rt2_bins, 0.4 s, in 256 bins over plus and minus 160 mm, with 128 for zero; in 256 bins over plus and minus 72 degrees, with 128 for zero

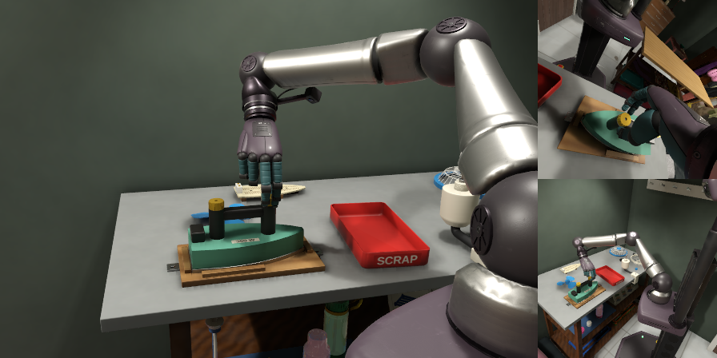R 523 5 128, 0 0 -100, -87 49 1, 31, tips 15 24 124, 24 70 125, 6 69 125, -10 41 61, -22 39 56. Base. Camera -133 435 426, 79 -52 -32, -54 -84 1

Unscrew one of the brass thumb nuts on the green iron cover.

0 128 128 128 128 128 115 175 128 128 128 128 128 128 128 128 128 128 126 132 128 128 129 128 128 128
